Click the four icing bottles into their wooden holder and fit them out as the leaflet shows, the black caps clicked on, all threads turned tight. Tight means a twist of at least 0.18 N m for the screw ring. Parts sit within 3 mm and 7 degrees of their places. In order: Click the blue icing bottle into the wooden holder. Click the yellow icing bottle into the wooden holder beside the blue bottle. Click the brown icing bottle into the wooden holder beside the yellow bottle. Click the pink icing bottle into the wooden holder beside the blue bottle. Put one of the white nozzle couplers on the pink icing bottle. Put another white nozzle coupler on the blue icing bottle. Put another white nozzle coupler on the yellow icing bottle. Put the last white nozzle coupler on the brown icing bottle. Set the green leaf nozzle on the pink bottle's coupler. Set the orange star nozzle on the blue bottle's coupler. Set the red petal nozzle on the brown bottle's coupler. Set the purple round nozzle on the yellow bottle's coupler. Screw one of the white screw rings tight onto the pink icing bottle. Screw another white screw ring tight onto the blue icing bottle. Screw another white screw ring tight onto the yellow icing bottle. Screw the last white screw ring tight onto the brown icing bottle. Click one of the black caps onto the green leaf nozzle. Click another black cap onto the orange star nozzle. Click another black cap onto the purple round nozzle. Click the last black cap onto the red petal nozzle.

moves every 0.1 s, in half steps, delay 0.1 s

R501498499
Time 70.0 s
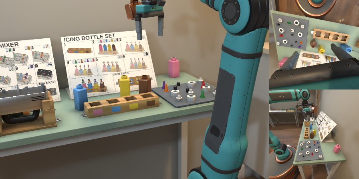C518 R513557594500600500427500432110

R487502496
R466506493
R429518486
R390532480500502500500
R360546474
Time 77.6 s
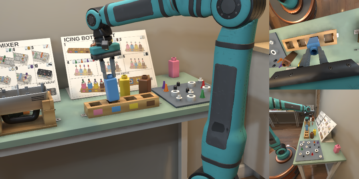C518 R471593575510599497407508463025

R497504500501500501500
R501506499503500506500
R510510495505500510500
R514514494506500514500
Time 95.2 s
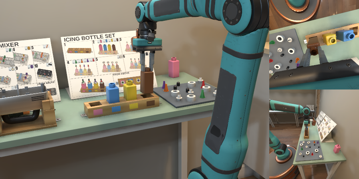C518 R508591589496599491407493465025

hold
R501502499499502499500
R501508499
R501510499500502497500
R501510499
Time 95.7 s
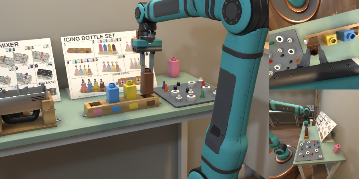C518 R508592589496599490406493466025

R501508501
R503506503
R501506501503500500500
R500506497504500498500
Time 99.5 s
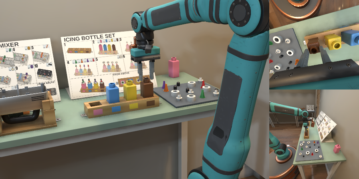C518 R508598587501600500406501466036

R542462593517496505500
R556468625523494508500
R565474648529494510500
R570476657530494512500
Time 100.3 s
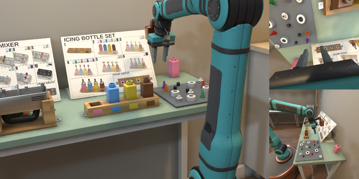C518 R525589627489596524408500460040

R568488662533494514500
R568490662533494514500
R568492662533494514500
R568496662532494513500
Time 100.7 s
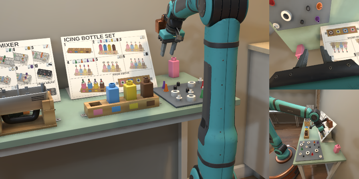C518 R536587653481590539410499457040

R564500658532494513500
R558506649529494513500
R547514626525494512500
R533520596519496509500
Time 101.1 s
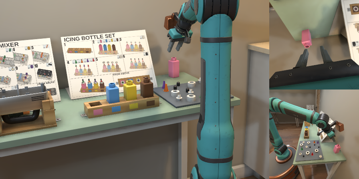C518 R546588678473581552412500453040

R518526560
R504526534
R498524514
R496520507
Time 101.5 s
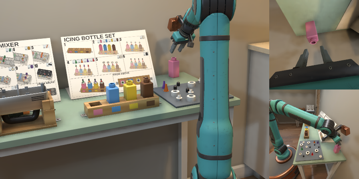C518 R549593689469577556412500452040

R497516503
R499510501
hold
R499500499
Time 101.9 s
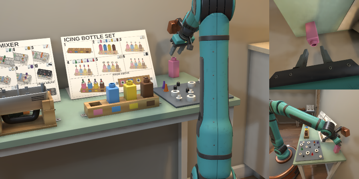C518 R548595689470577556412500452040

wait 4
R498496496
hold
hold
R497506500
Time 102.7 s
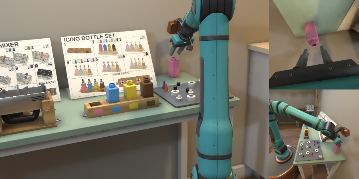C518 R548595689470577556412500452040

R494518503
R493528505
R493530507
R495526506
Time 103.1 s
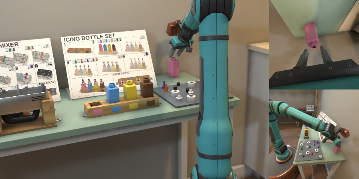C518 R547599690470577556412500452040

R496520504
hold
R499504499
hold
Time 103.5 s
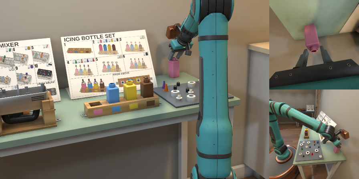C518 R547602691469577556412500452040

R499498499501500501460
hold
hold
hold
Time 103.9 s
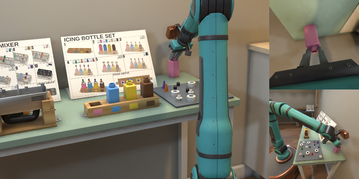C518 R547602691469577556412500452025

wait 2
R505484483
R507470463
R504446425500500500500
R493430390499502499500
R471420364497504500500
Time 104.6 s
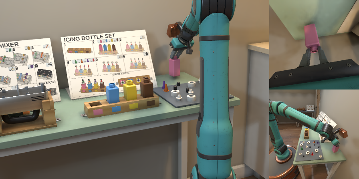C518 R547597683469577556412500452025

R446418355
R425420354496504502500
R410424359496504502500
R399430362496504502500
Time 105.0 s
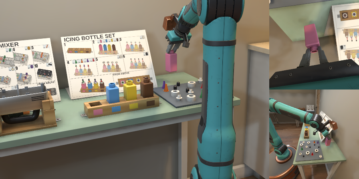C518 R539586663470577556411499454025

R390436365496504502500
R383440367496504502500
R378442370496504502500
R373448372496504502500
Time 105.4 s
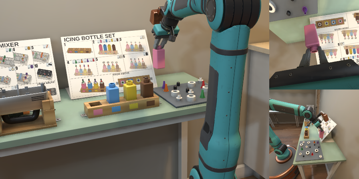C518 R519575639472579555410498457025

R372452373497504503500
R371458375497504503500
R368462375497504503500
R368468378497504503500
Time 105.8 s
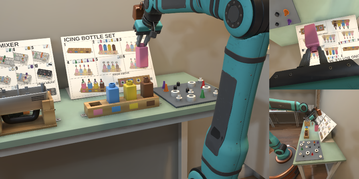C518 R501569622473579555409497460025

R370476379497504503500
R371484380497504503500
R371494377496504502500
R374508375494504503500
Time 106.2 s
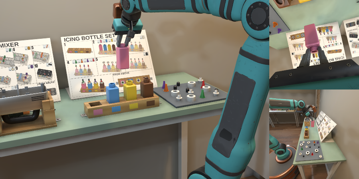C518 R478565601474580555407495463025

R378524370
R392548370496504504500
R409572375
R438586393497502503500
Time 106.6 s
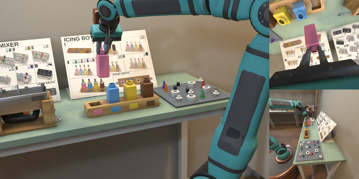C518 R462570583474580554407494465025

R466586419
R488572448497500500500
R498554473
R500538489
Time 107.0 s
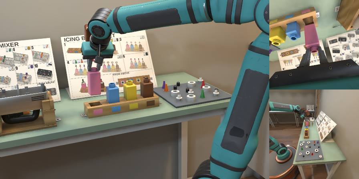C518 R456583571474580553406493465025

R500526497
R500518497
R501512499
hold
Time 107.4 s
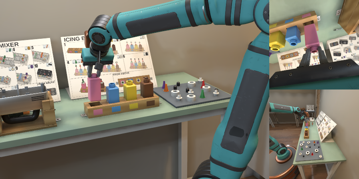C518 R456588570474581553406493466025

hold
R501498499
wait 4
R503498500
hold
hold
hold
R503496500500502503500
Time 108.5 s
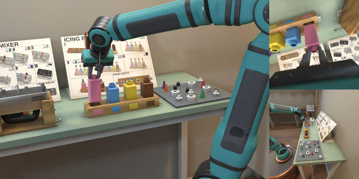C518 R456589571474581553406493465025

R504498501499502504500
R506502500
R504508498
R501510499
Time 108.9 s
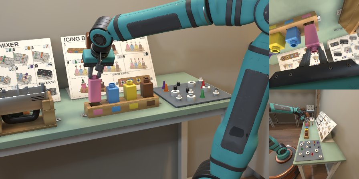C518 R456590571473581553406491466025

R501510499
R503508503
R504506504
R504506501503500500500
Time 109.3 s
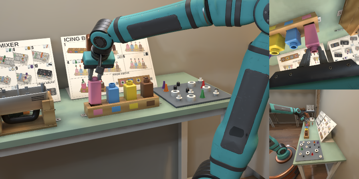C518 R456592571473581553406491466025

R501508496504500498500
R498512490510500495500
R495514487514500494500
R497512489
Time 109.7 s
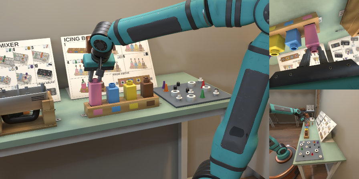C518 R456593571474580555406493466025

hold
R501500496
hold
hold
R500512494504500498500
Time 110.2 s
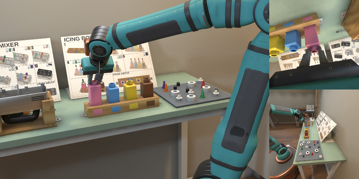C518 R456595569476578558406496466025

R498528493507500498500
R498538496
R499536499
R499528501
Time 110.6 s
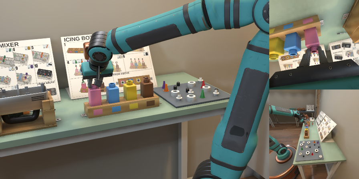C518 R455600569476576560406498466025

R500520503
R500520503499500499500
R499520504
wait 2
R501508501
R503496497
R503494497
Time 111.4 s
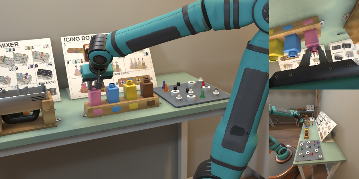C518 R455600569476575561406498466025

hold
hold
hold
R503494497500500500511
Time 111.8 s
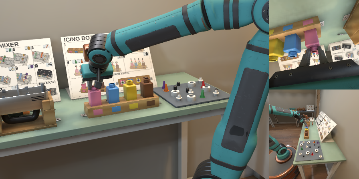C518 R455600569477576560406498466025

hold
hold
hold
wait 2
R510480495
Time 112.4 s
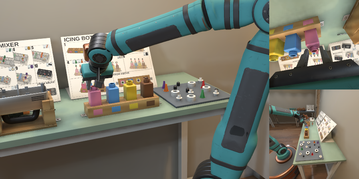C518 R455599568477576560406499465036

R522462493497500500500
R555448502491500497500
R590446515486500495500
R619458531480500492500
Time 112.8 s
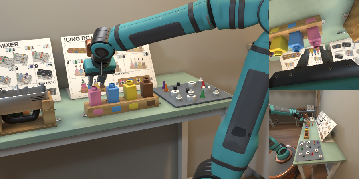C518 R460594568477578558406498465036

R633470542477500490500
R636484547476500491500
R633494550477500490500
R631500550477500490500
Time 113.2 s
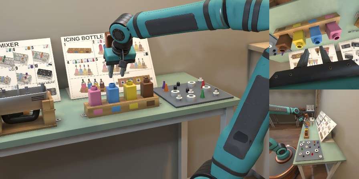C518 R480590575481586548406498465036

R629506549477502490500
R628508550477502490500
R629512552477502490500
R629516555477500490500
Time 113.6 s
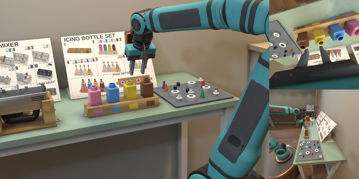C518 R503591584485593535406498466036

R632520557475500488500
R635524560475500488500
R640526561474500487500
R645532564474500487500
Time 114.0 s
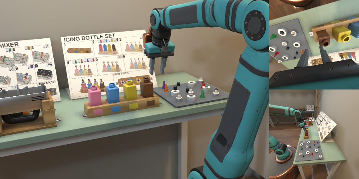C518 R521594592489597524406498465036

R650538565473500485500
R648546564473500485500
R638552560474500487500
R614558548478500488500
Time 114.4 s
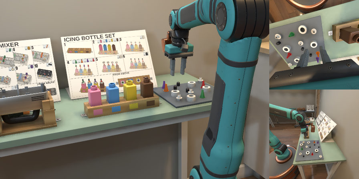C518 R546601603496600507406499465036

R582560535484500491500
R547552519
R523542508
R507532501
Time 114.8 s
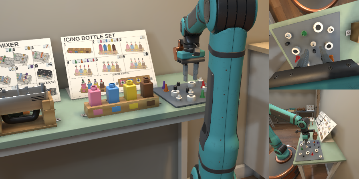C518 R556609608499600500406499465036

R501524499
R500518497
R500512497
hold
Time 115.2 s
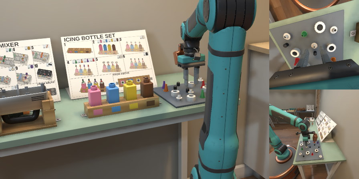C518 R557613608500600500406500465036

hold
hold
R501500499
R501510499
R501524499
